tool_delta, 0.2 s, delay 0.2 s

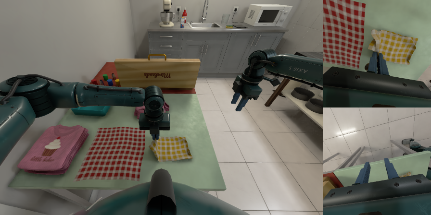R 339 379 423, -1 100 -1, -1 -1 -100, 40. L -25 452 304, 0 100 0, 100 0 -1, 4. Base. Head 0 43. Camera 1349, 0 68 73, 100 0 0

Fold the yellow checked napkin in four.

R500500500 L500514501503500499501 B500500500
